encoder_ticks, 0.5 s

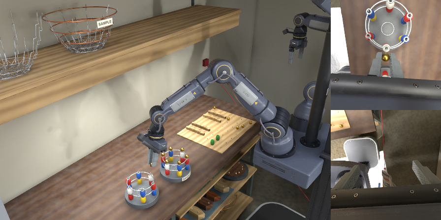R joints -17 -19 -22 103 -27 93 -6, 279 -376 378, 0 0 -100, 0 -100 0, 110. L joints 18 35 -46 77 7 48 33, 391 641 157, 0 23 -97, 100 -2 0, 16. Torso joints 564. Base. Camera -429 1287 993, 65 -59 -48, -69 -73 -4
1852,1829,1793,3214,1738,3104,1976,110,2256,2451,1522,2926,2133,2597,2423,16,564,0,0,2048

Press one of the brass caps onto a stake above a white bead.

1852,1829,1793,3215,1738,3105,1977,110,2495,2599,1602,2565,2211,2754,2343,0,564,0,0,2048
